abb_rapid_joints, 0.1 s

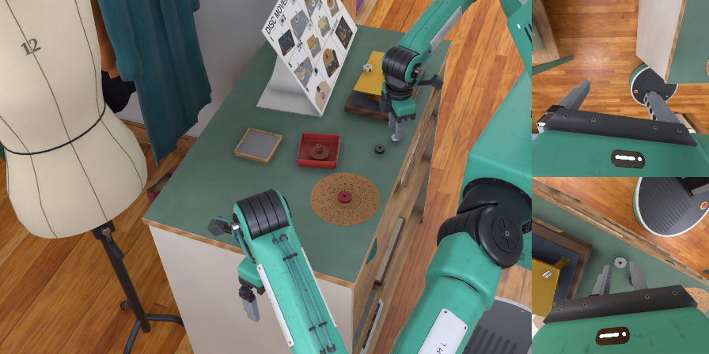R joints 103 44 -111 129 -90 75 34, 429 -165 44, -1 -1 -100, -75 66 0, 34. L joints -51 84 79 125 104 -115 33, 348 488 224, 0 0 -100, 0 -100 0, 110. Torso joints 608. Base. Camera -75 965 1209, 44 -52 -73, -82 -57 -9
T_ROB_R: MoveAbsJ [103.4,44.5,-111.3,129.0,-89.8,75.1,33.9], vmax, fine, tool0;
T_ROB_R: g_MoveTo 33.7;
T_ROB_L: MoveAbsJ [-50.7,83.9,79.4,125.1,104.1,-115.4,32.5], vmax, fine, tool0;
T_ROB_L: g_MoveTo 110.0;
Set_torso [607.9];
Set_base [0.0,0.0,0.0];

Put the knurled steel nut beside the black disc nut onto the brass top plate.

T_ROB_R: MoveAbsJ [102.6,44.5,-111.7,128.8,-90.8,74.7,34.0], vmax, fine, tool0;
Set_base [0.1,0.1,0.0];
